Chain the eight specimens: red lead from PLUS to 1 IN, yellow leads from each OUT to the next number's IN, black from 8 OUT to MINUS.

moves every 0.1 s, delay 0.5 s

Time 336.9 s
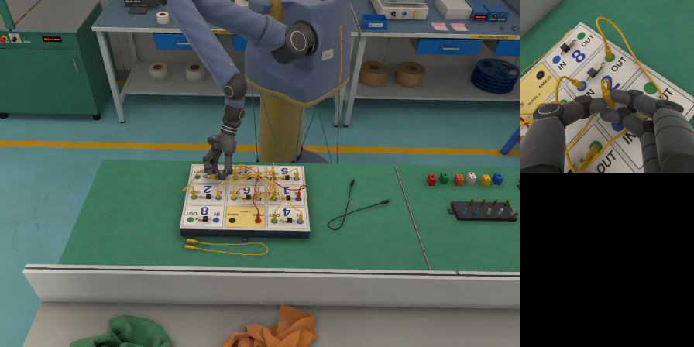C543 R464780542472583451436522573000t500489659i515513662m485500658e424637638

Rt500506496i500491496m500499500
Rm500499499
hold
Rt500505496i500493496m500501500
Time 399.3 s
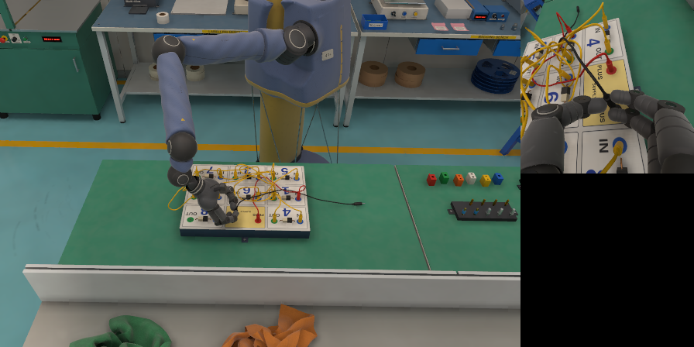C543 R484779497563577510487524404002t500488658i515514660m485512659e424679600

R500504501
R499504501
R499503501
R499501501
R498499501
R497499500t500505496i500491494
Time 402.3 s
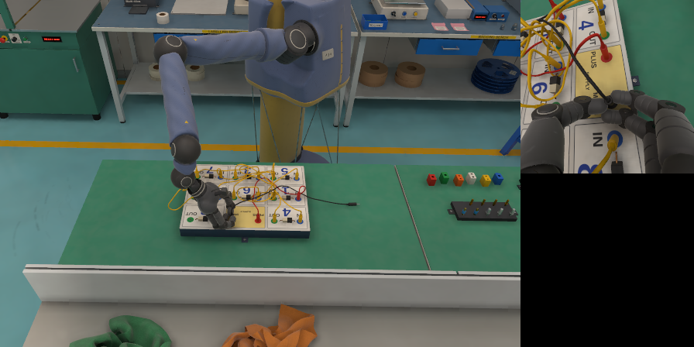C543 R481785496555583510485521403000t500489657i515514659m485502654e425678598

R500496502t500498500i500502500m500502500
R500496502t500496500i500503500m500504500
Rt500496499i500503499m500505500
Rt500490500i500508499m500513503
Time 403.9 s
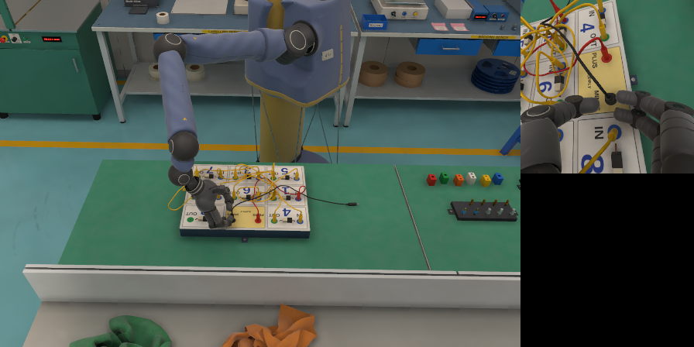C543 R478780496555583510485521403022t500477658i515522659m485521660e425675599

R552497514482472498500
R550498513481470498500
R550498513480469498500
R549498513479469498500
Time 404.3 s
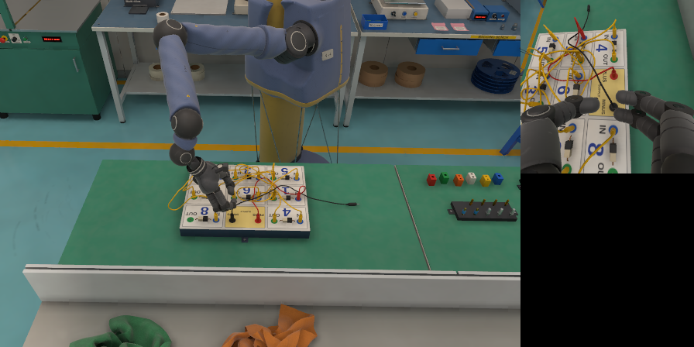C543 R485761497554584509501509400022t500477658i515522659m485521660e426665603

R548498514479468498500
R546498513480467499500e510494489
R546498512480467499500e513494486
R547498512480467499500
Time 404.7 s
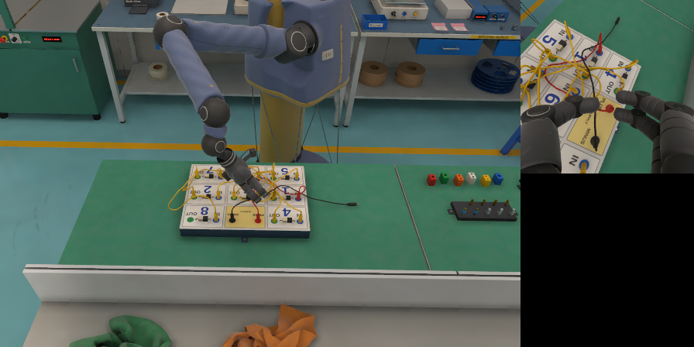C543 R507759503551585508543483411022t500477658i515522659m485521660e427662603

R547498513480467499500
R546498513481467499500
R546498513481467499500
R546499512482468499500
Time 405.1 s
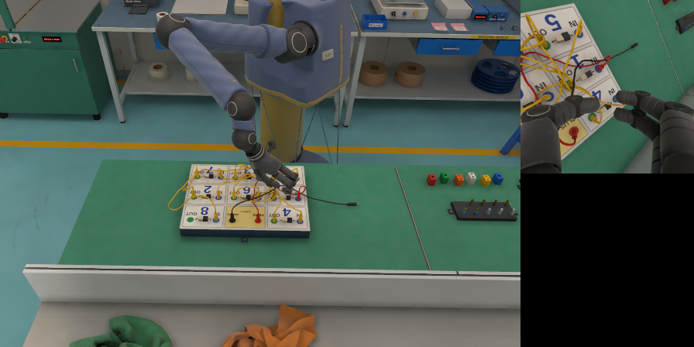C543 R530758509549587506581458458022t500477658i515522659m485521660e432658599

R543503512484471500500
R539507511485474500500e515510479
R535511510487476499500
R531516509489479499500
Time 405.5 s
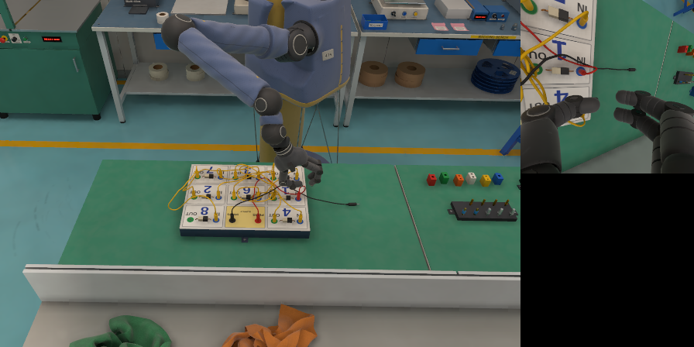C543 R549759513547588505588453510022t500477658i515522659m485521660e437657593

R528518508489480500500
R527520508489481500500
R526523508491483500500
R525524507492484500500
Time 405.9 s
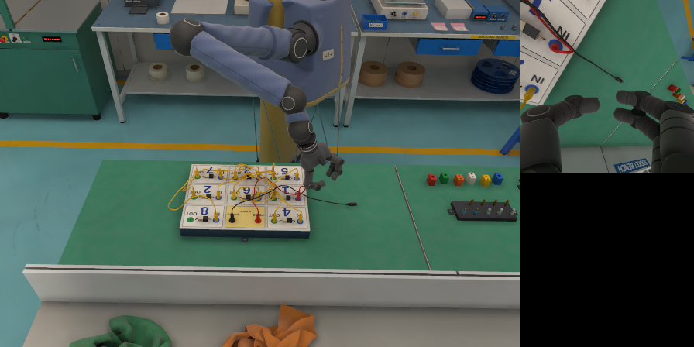C543 R568761518544590504572462558022t500477658i515522659m485521660e445658584

R524525506492486499500e523500483
R523526506494490499500e529489485
R521526507496493500500e533486485
R514520505497497500500e522498488
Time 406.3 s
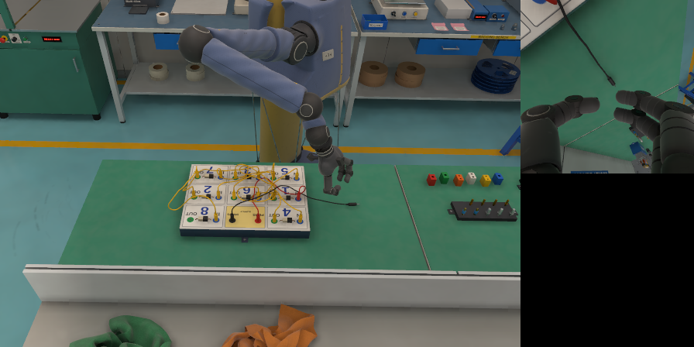C543 R581769521543590503548474584022t500477658i515522659m485521660e454659576

R506514502e506506493
R501506501
R499500501500500499500
hold
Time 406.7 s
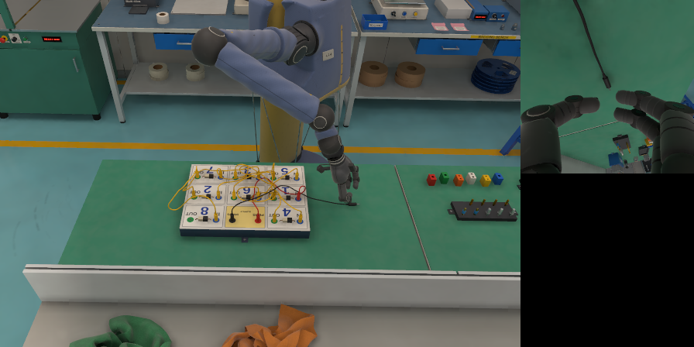C543 R592782524542591503529484594022t500477658i515522659m485521660e467655568

R500498501
R500499501
R499502501
R499506500500501500500
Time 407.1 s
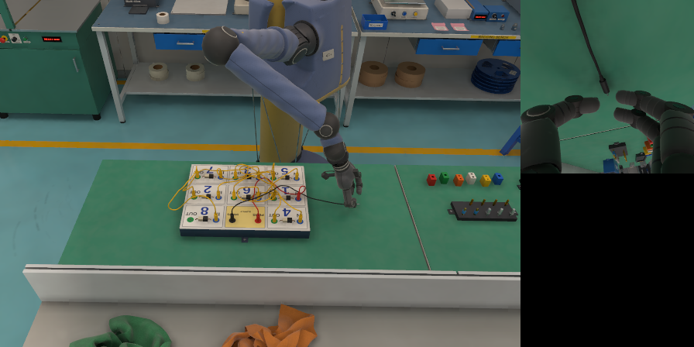C543 R596789525542591502526486595022t500477658i515522659m485521660e473654565

R498510500500502500500
R498512500500502500500
R498512501
R499511501
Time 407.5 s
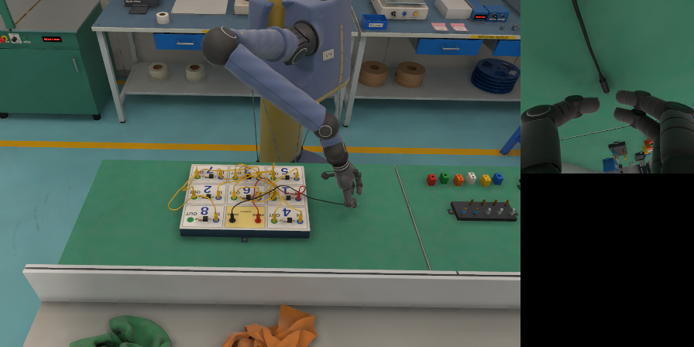C543 R596789525542591502526486595022t500477658i515522659m485521660e473655565

R499508501
R500503501
R500500501
hold
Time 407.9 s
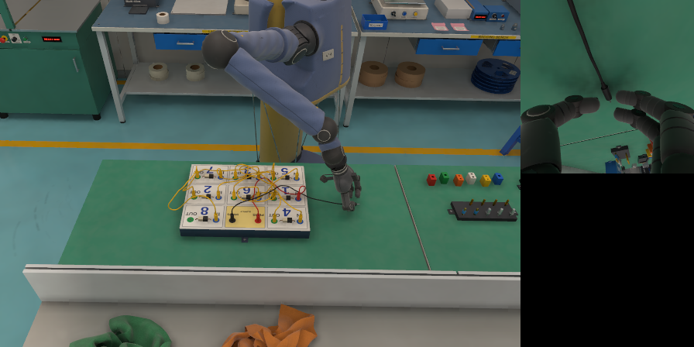C543 R595794525542591501528485595022t500477658i515522659m485521660e473657563

Rt500504500i500497500m500496500
Rt500505500i500496500m500495500
Ri500496501
Rt500503500i500496501m500495500
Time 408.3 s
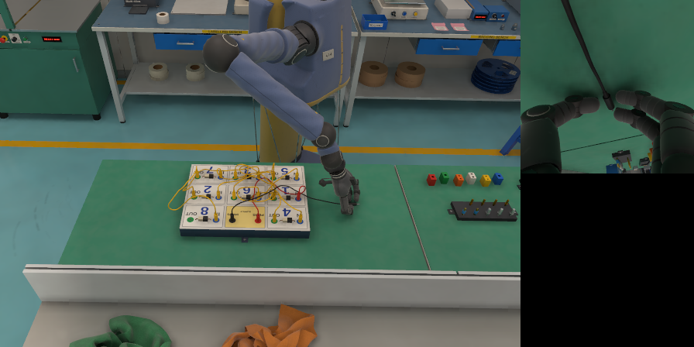C543 R595798524542591501528485595022t500477658i515522659m485521660e473659562

Rt500503500i500496501m500495500
Ri500496500m500495500
Rt500503500i500496500m500501500
Rt500498500i500496500m500501500
Ri500496501
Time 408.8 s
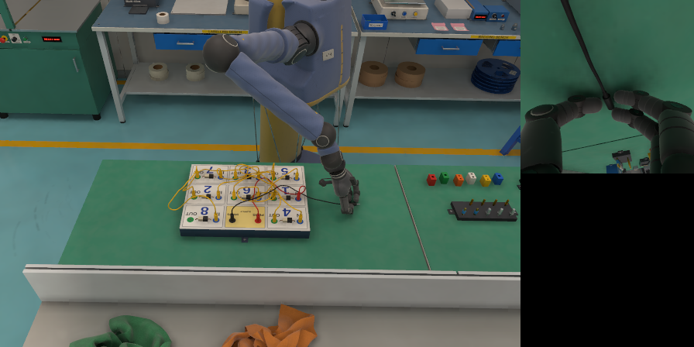C543 R595798524542591501528485595014t500481658i515519659m485517660e474659562

Ri500496501
Rt500499500i500496501
Ri500496501
Rt500502500i500500501m500499500
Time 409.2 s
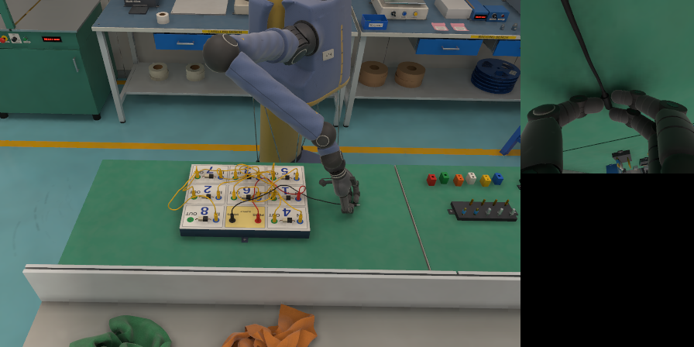C543 R595798524542591501528485595008t500484659i515514659m485514660e474659562

Rt500505498i500499499m500497499
Rt500507497i500497498m500495498
Rt500507496i500495497m500495497
Rt500507497i500494498
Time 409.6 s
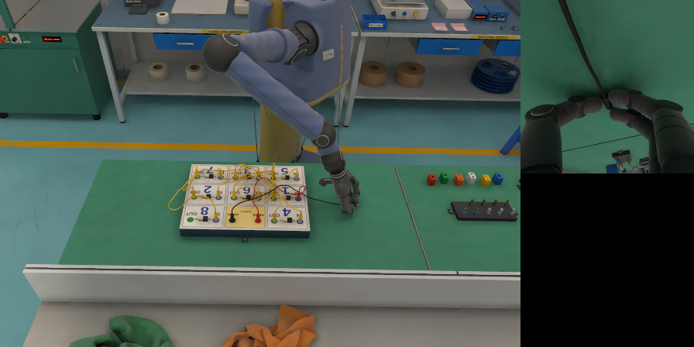C543 R595798524542591501528485595008t500481659i515510659m485515660e474659562

Rm500497499
Rm500499501
Rm500499501
hold
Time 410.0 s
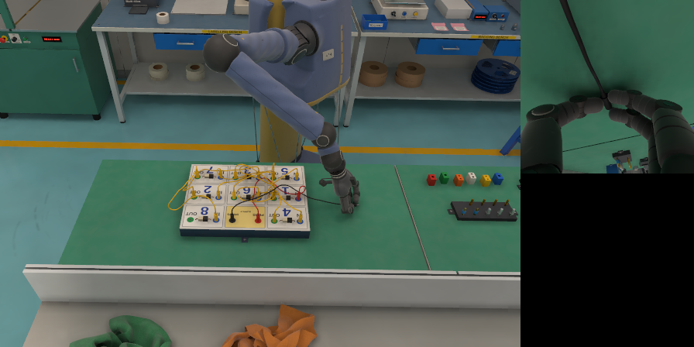C543 R595798524542591501528485595006t500483658i515510659m485513659e474659562

hold
hold
R499490501t500508495i500492496m500499499
R497480500t500512492i500488494m500495497
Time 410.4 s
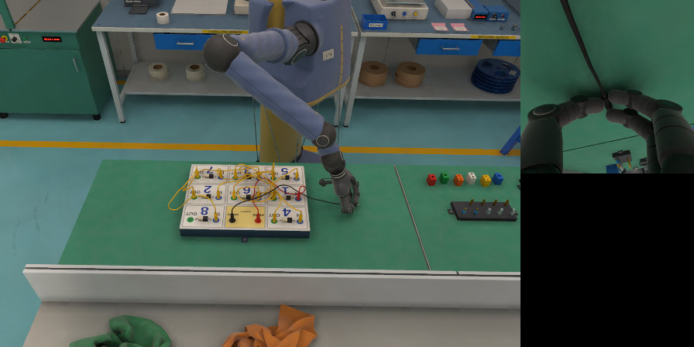C543 R595798524542591501528485595003t500485658i515511659m485509657e474659562

R490472498498499500500t500510494i500489494m500497498e481502511
R483470497497497500500t500510495i500488495m500497500e481494515
R478468496496495500500t500510494i500487493e491469521
R475465494494493501500t500511493i500485492m500499501e497457525
R472464494493491502500t500510493i500486492m500500501e491465527
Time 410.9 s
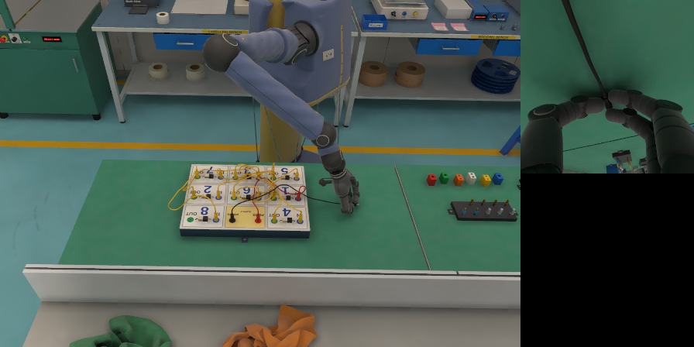C543 R595796524542591501528485595002t500485658i515511660m485508657e473659563

R469464493491489502500t500509495i500487493m500502502
R466463493490487502500t500510493i500485492m500501501
R462465492489485503500t500513492i500484491m500499500
R456470490487484503500t500513491i500483490e487474534
